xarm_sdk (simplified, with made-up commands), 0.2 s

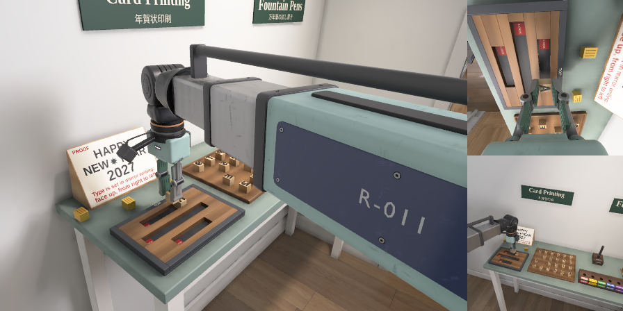R 345 -572 61, 0 0 -100, 71 -71 0, 23. Base. Camera 294 6 434, -12 -89 -44, -99 11 5
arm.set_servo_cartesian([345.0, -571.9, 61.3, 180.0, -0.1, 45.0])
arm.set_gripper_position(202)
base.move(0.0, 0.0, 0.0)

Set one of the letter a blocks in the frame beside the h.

arm.set_servo_cartesian([344.8, -572.3, 54.8, 180.0, -0.1, 45.0])
arm.set_gripper_position(0)
base.move(0.1, -0.1, 0.0)
